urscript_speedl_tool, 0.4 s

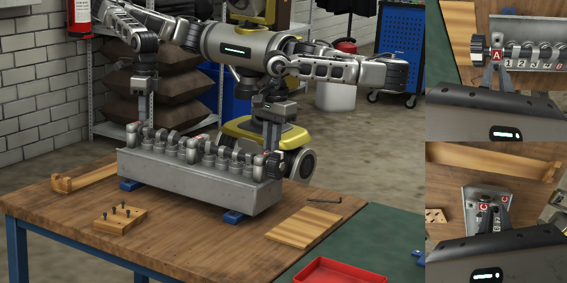R -173 557 1894, 0 100 0, 22 0 98, 15. L 168 556 1665, 0 100 0, -71 0 71, 15. Base. Camera 738, 1 31 95, 100 -4 0

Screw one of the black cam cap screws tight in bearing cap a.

speedl(in_tool([0.000, 0.000, 0.001, 0.00, 0.00, -1.95]), a=5) # right
rq_move(221) # right
speedl(in_tool([0.000, 0.000, 0.001, 0.02, 0.00, -1.97]), a=5) # left
rq_move(221) # left
set_base([0.000, 0.000, 0.000])
